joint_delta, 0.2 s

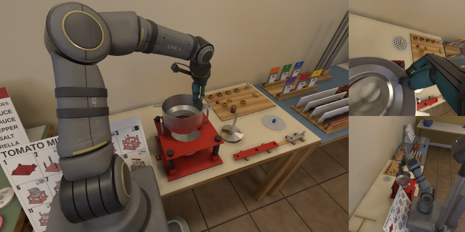R joints 4 31 -58 101 40 52 -32, 350 -323 1007, -23 28 -93, 66 -66 -36, 0, tips 14 35 104, 16 45 102, 1 43 103. Torso joints 590. Base. Camera -119 -112 1409, 71 -18 -68, -30 -95 -6

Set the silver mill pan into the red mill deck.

R546486554491517517375500t502528485i501484491m503489493
